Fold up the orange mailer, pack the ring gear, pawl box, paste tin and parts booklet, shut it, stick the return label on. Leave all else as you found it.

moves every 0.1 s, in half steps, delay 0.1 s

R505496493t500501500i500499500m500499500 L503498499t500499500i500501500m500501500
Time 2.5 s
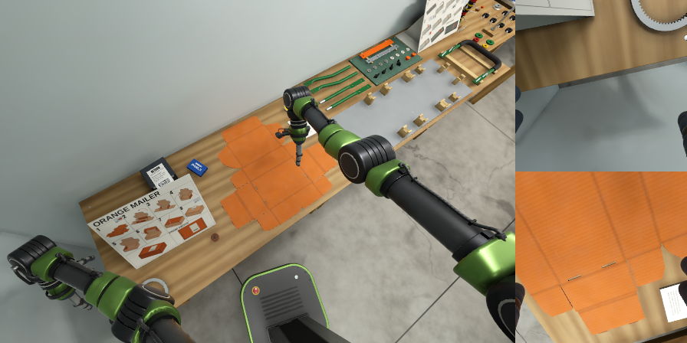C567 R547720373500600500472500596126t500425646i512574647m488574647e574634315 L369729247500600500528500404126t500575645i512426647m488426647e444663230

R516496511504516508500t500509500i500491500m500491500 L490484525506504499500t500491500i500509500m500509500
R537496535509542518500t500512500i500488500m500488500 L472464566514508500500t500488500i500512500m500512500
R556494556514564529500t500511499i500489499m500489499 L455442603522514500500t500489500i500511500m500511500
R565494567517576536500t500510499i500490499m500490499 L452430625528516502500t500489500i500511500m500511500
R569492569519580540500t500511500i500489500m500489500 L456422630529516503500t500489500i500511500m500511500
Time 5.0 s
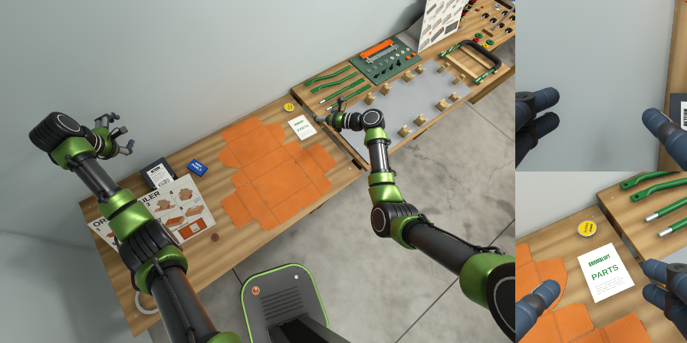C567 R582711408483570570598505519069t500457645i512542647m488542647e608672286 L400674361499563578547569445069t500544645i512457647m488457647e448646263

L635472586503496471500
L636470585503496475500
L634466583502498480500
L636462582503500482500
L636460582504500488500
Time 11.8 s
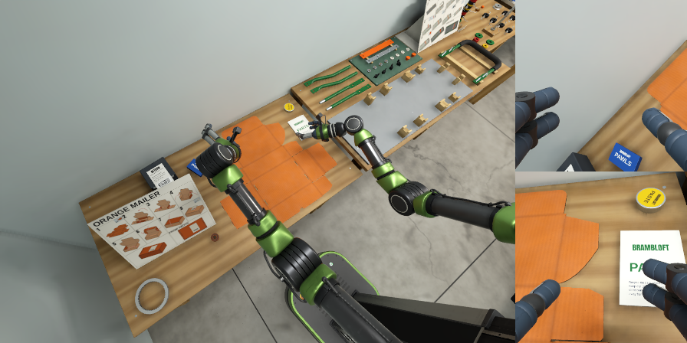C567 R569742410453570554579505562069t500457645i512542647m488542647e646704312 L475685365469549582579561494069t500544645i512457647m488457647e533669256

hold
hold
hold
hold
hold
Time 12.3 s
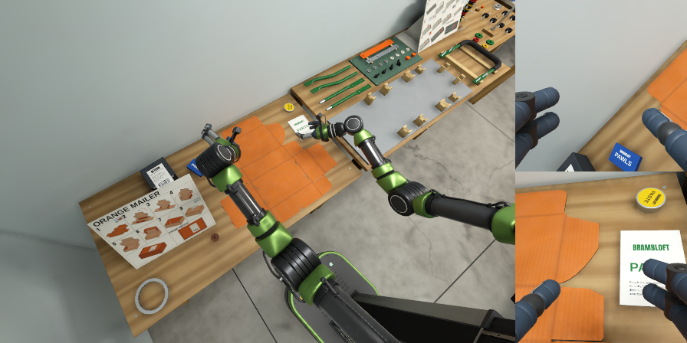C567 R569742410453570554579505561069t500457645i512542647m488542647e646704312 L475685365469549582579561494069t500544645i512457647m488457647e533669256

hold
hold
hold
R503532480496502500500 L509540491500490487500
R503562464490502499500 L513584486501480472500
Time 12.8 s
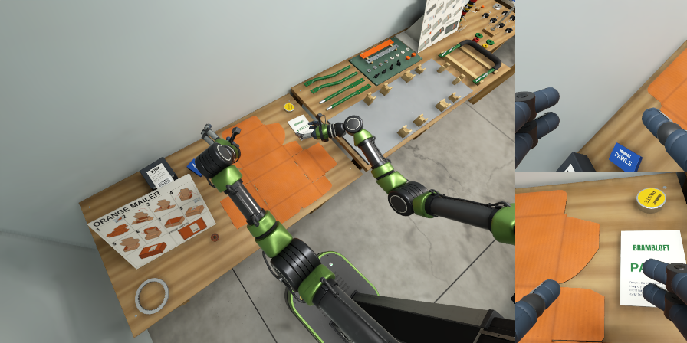C567 R569742410453570554579505561069t500457645i512542647m488542647e646704312 L475685365469549582579561494069t500544645i512457647m488457647e533669256

R503562464490502499500 L516622480501474461500
R501536477 L517630477501470456500
L519634476500468454500
R500502496 L522634474500468454500
L524632473500466454500
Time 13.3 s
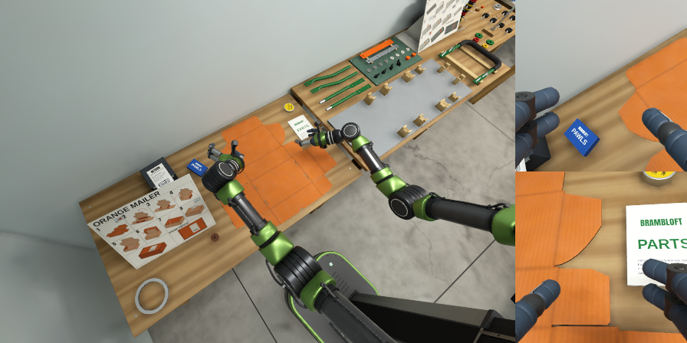C567 R569751406454572552579507560069t500457645i512542647m488542647e647706310 L478710361469557576592537511069t500544645i512457647m488457647e536677252

L525632471500466457500
L527630470500464457500
L528630467500462457500
L529628466499460455500
L528622464498462458500
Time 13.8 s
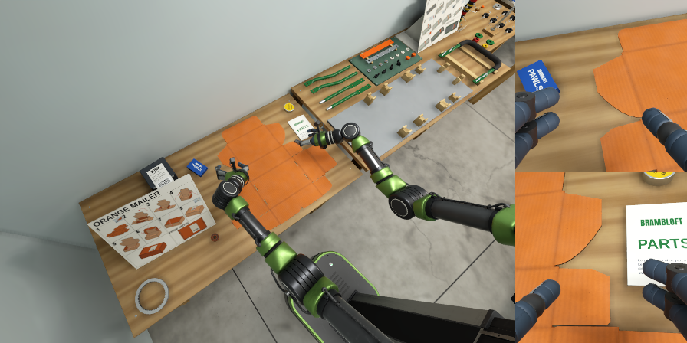C567 R569751406454572552579507560069t500457645i512542647m488542647e647706310 L482735356470566568594510532069t500544645i512457647m488457647e539685247

L521586472498472471500
hold
hold
L503500496
hold
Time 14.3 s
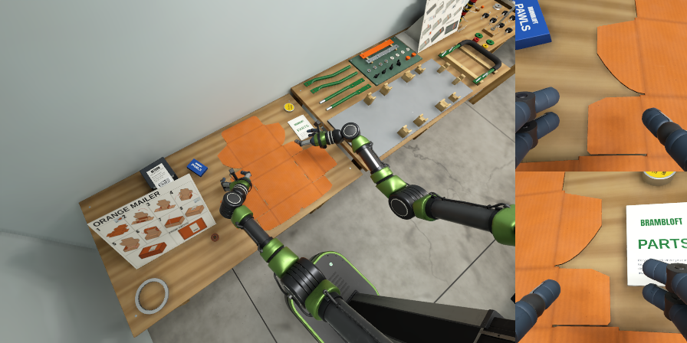C567 R569751406454572551579507560069t500457645i512542647m488542647e647705310 L486751352471573562587493548069t500544645i512457647m488457647e541688245

hold
R504522495 L500520491
R510546493 L501544486
R511564487 L503562480
R510564485 L507562480
R507554483 L510554481
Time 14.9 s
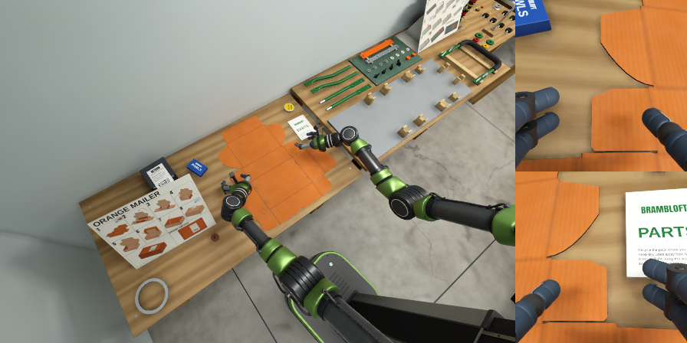C567 R570758405454573551579507560069t500457645i512542647m488542647e647706310 L486759350471573562587493548069t500544645i512457647m488457647e540686246

R506542481 L516542484
R503524485500500500500 L514524488
L511510492
R502502495
hold
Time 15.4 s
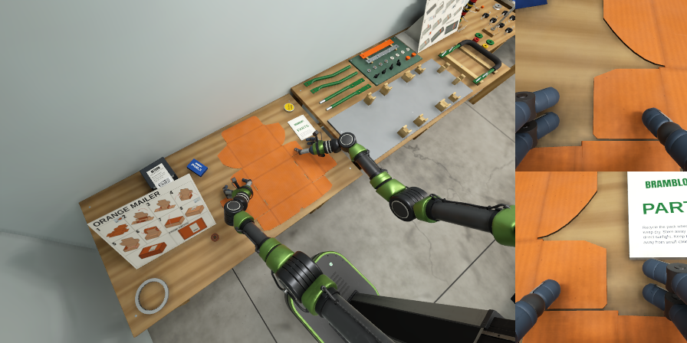C567 R571765402454573551579507560069t500457645i512542647m488542647e648706308 L487766348471573562587493548069t500544645i512457647m488457647e537682249

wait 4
R499500498
R499502498 L503498494
R501504497
R503504496
R506504490 L508500489501500497500
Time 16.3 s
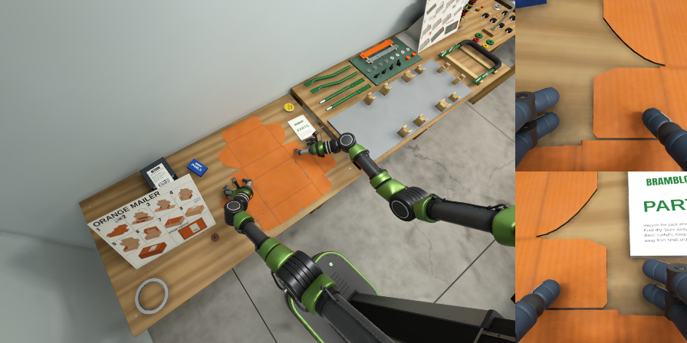C567 R571766402454573551579507560069t500457645i512542647m488542647e648706308 L487766348471573562587493548069t500544645i512457647m488457646e537681249

R511506483 L515500481
R519506472m500501500 L521498468
R525504462 L529500457
R533504448 L536500444
R540504435 L541500437
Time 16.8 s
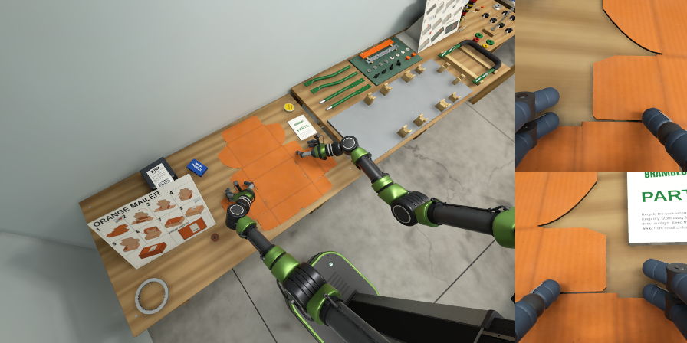C567 R573766398454572552579507561069t500457645i512542647m488542646e650708305 L490766344472573563587493548069t500544645i512457647m488457646e543691242

R546504430 L546502430
R547504427 L547502427
R547504427 L549502426
R547504427m500501501 L546502425m500500501
R549504426 L547504427
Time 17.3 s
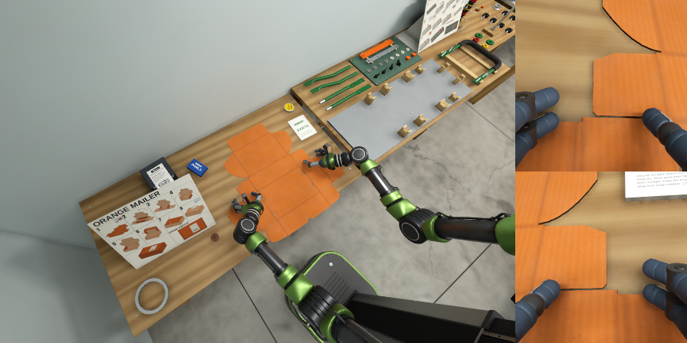C567 R582766385454572552579507560069t500457645i512542647m488543646e657714290 L499766330472573563587493548069t500544645i512457647m488457646e556706227

R548506424 L547504427
R548506424 L549504426m500499500
R544506431 L546504430
R533506448m500501500 L533504448m500499500
hold
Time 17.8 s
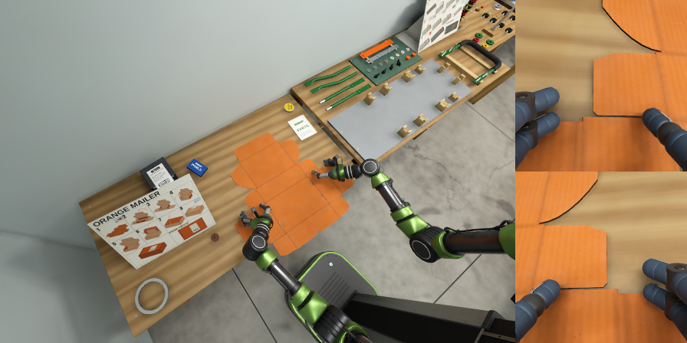C567 R591766371454572552579506561069t500457645i512542647m488543647e665717275 L508766316472573563587493548069t500544645i512457647m488457647e568713213

hold
L503504496
hold
Lm500498500
R504500503494496506500 L520494496500510500500
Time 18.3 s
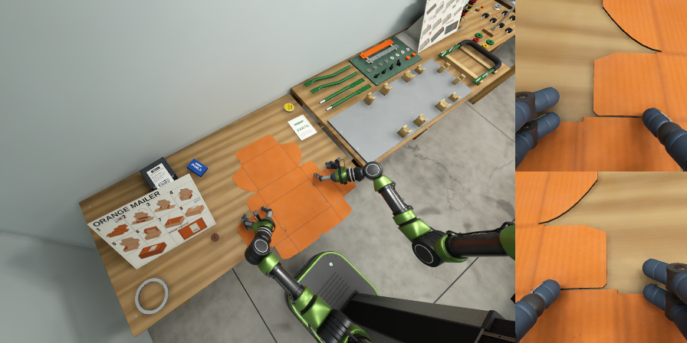C567 R593766369454572552579506561069t500457645i512542647m488543647e666717271 L509766314472573563587493548069t500544645i512457647m488458647e570714210

R507494512488486511500 L555480493500528504500
R508486523484478518500 L595474490499548510500
R508478532482472521500 L627478486498564513500
R506476533478470523500 L645490483499574514500m500501500
R502478529470466525500 L653500481499580514500
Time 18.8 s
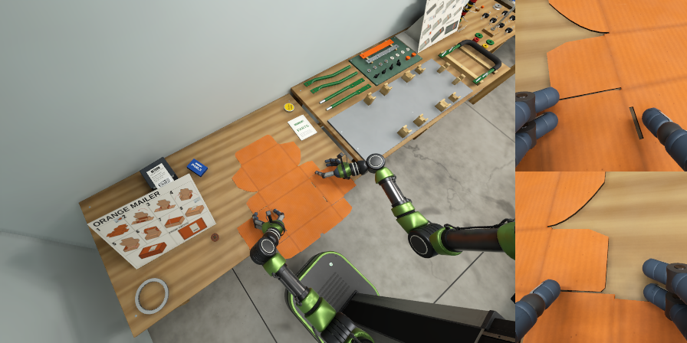C567 R593764372443571540571519568069t500457645i512543647m488544647e664717278 L525763313485572568597498523070t500544645i512457647m488456647e574715207

R495484521464462526500m500499500 L649508481499578514500
R488488516458460527500 L635516481498572513500
R488492511462466523500 L603522485500556513500
R492494507475478513500 L563528491506534511500
L530526493513516511500
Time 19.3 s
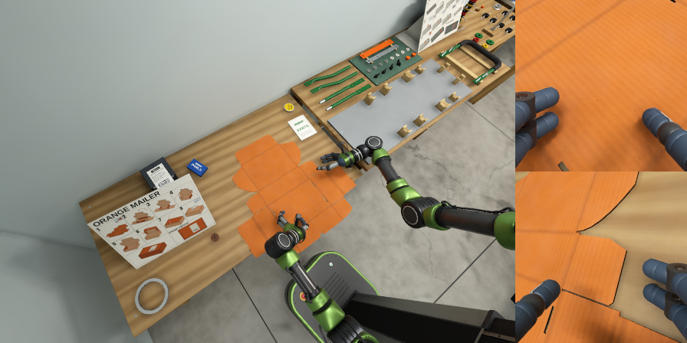C567 R591762375424565506546547575069t500457645i512543647m488543647e660711302 L552766309511572568597509475070t500544645i512457647m488457647e578716205

L511518492518506513500
L506512490522502515500
L504514491523500517500
L502514492519500515500t500503501
Lt500504501m500501500
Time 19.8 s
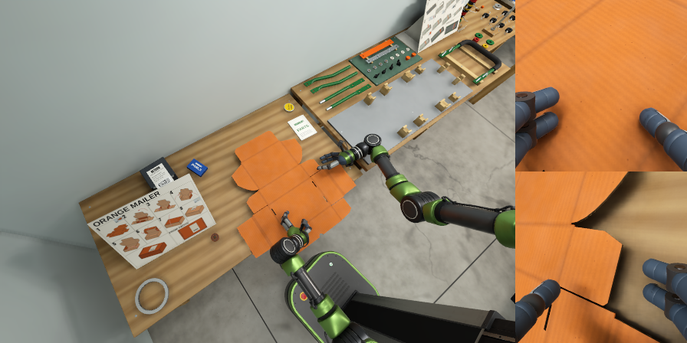C567 R591761375423564502544550575069t500457645i512543647m488543647e659709307 L555767309509563577594520473067t500541645i512457647m488456647e582717201

Lt500505501
hold
Lt500506501
Lt500507501m500502500
R497496499494500501500 L501516497498498505500
R480492497473498508500 Lt500507500
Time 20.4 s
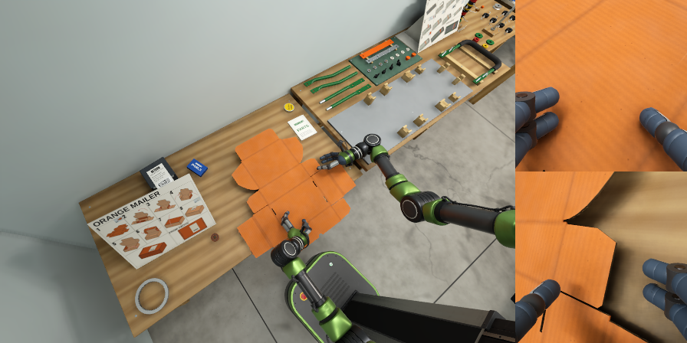C567 R591761375424564502544550575069t500457645i512543647m488543647e659709307 L555766309508560580594523474068t500542646i512457647m488457647e583717199

R461488496449496514500 Lt500508500
R447478486443494517500 L501516497
R443468474450494513500
R455444467468498504500 Lt500509500
R466420466478504494500
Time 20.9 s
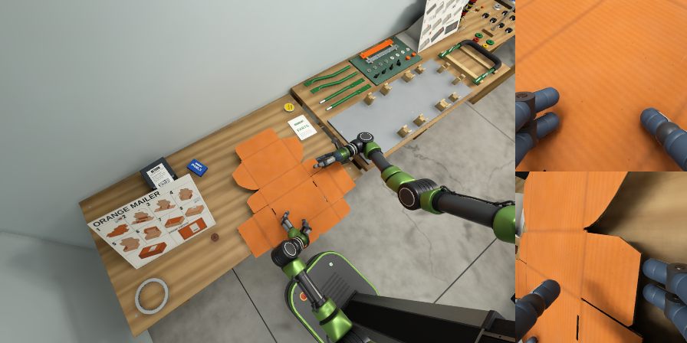C567 R584759373419556483537572558069t500457645i512543647m488543647e655703317 L555766309507560580594523474068t500542645i512457647m488457646e583717198

R462408464480514484500
R448412458478520476500 Lt500509500
R426436451480522468500
R411462448485522460500
R405492447495516457500
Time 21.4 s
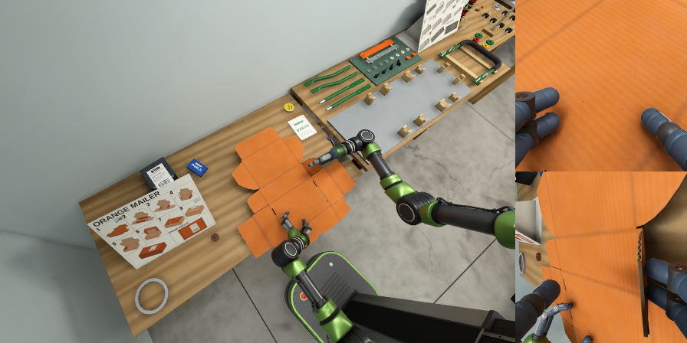C567 R574743366425563480551575543071t500457645i512544647m488545647e654709304 L555766309506559580594524474068t500543645i512457647m488458646e583717198

R405516451502512458500 Lt500510500m500500501
R416538459507506462500m500496499 Lt500510501
R428550468507504467500
R445556478507502471500 Lm500499500
R457554484507502476500m500498500 Lt500511500
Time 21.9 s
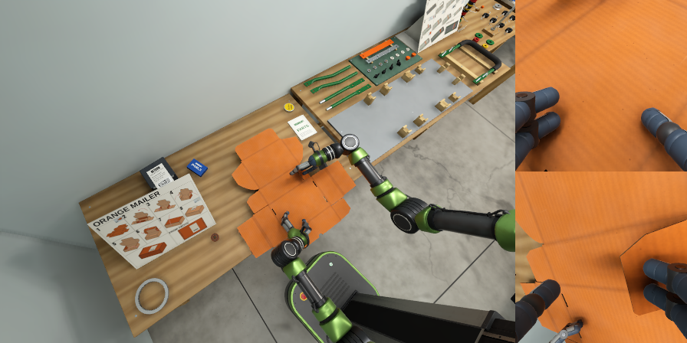C567 R556747356445582485573556538069t500457645i512543647m488543646e647710299 L555766309507559580594524474068t500543646i512457647m488458647e583717198

R476538493505500484500
R491516496m500501500
R515474503498500508500
R538440511494500523500 Lt500511500
R566424530490500537500
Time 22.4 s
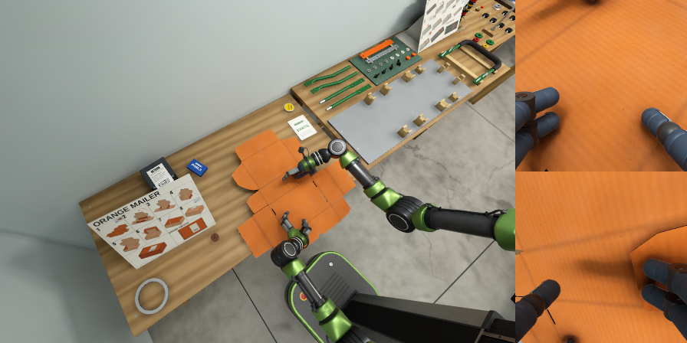C567 R551753355453588488579547539069t500457645i512543647m488542646e644709300 L555766309507559580594523474069t500543646i512457647m488457647e583717198

R587432546490498544500m500501501 Lt500511500
R594472561495490553500
R588518566504482557500 Lt500512500
R563562554512478552500 Lm500500499
R534584534518480542500
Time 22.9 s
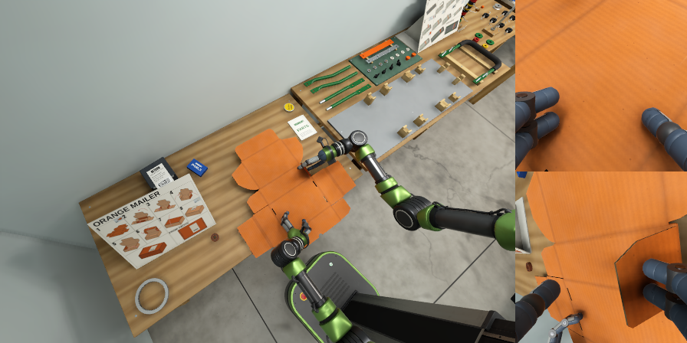C567 R566744363430569481559570540069t500457645i512543647m488543647e652710303 L555766309507559580594524474069t500543646i512457647m488457647e583717198

R503584510518486529500
R481570494515490519500 Lt500512499
R461544482508496511500
R451522477503500505500
R460508481499502503500 Lm500499501
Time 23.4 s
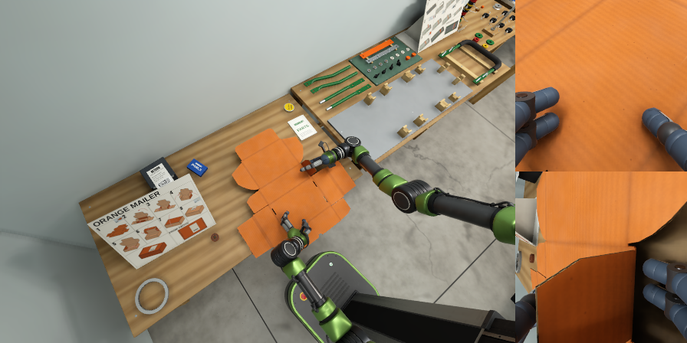C567 R568757367418554480538577552069t500457645i512543647m488543647e649703315 L554766309507560580594524474069t500544645i512457647m488457646e583717198

Lt500512500
R494500497500502500500
hold
hold
hold
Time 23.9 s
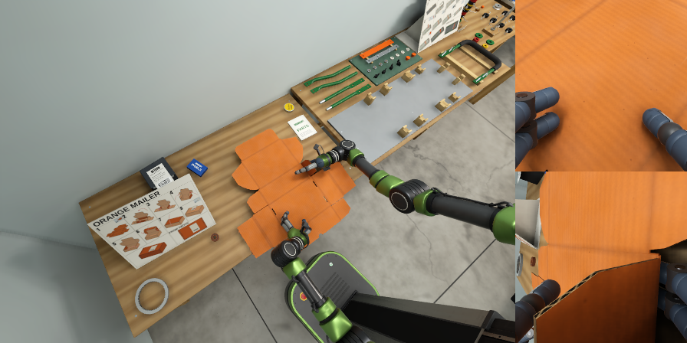C567 R562759364417553481537577552069t500457645i512543647m488543647e647703315 L554766309507559580594524475069t500544645i512457647m488457646e583717198

L504516498486500496500
L503516501475500487500
L500516504464498481500
L500516504461498478500t500510500
L498514505461494478500t500496500i500504500m500504500
